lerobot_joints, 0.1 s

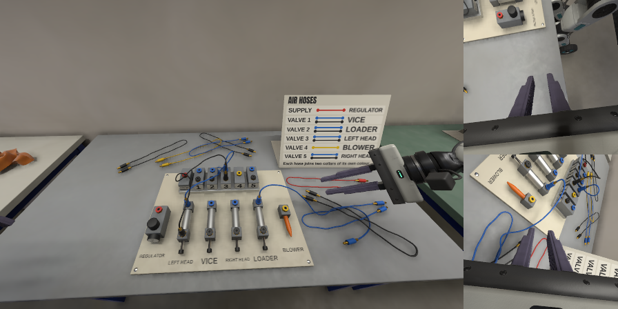R joints 48 91 -58 113 125 -53 65, 417 -293 131, 27 65 -71, 77 30 56, 27. L joints 95 105 -80 108 114 -104 98, 273 463 198, -2 -34 -94, -100 0 2, 27. Torso joints 342. Base. Head -1 44. Camera 152 -1 515, 72 -1 -69, -1 -100 0
{"right_j1.pos": 48.0, "right_j2.pos": 91.1, "right_j3.pos": -58.0, "right_j4.pos": 112.5, "right_j5.pos": 125.5, "right_j6.pos": -52.9, "right_j7.pos": 65.0, "right_grip.pos": 21, "left_j1.pos": 95.0, "left_j2.pos": 105.4, "left_j3.pos": -79.8, "left_j4.pos": 107.7, "left_j5.pos": 114.1, "left_j6.pos": -103.8, "left_j7.pos": 97.7, "left_grip.pos": 21, "t1.pos": 341.6, "forward.pos": 0.0, "left.pos": 0.0, "turn_left.pos": 0.0, "pan.pos": -0.8, "tilt.pos": 43.7}

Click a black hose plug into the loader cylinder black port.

{"right_j1.pos": 46.3, "right_j2.pos": 92.2, "right_j3.pos": -58.9, "right_j4.pos": 109.9, "right_j5.pos": 127.9, "right_j6.pos": -52.0, "right_j7.pos": 77.6, "right_grip.pos": 21, "left_j1.pos": 95.0, "left_j2.pos": 105.4, "left_j3.pos": -79.8, "left_j4.pos": 107.7, "left_j5.pos": 114.1, "left_j6.pos": -103.8, "left_j7.pos": 97.7, "left_grip.pos": 21, "t1.pos": 341.6, "forward.pos": 0.0, "left.pos": 0.0, "turn_left.pos": 0.0, "pan.pos": -0.8, "tilt.pos": 43.7}
